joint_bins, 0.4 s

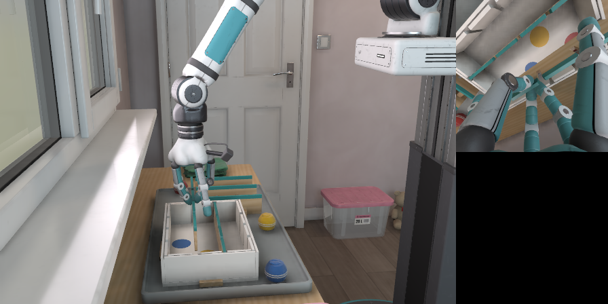R joints -22 68 78 2 33 13, 619 232 876, 0 2 -100, 99 13 0, 1, tips 0 -9 146, 94 -30 143, 5 6 148, -6 7 147, -88 -29 145. Torso joints 877. Base. Camera 512 1178 1256, 2 -96 -27, -100 -2 -1

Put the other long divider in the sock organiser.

131 126 132 141 122 114 40 128 128 128 128 128 128 128 128 127 128 128 128 128 128 128 128 128 128 128
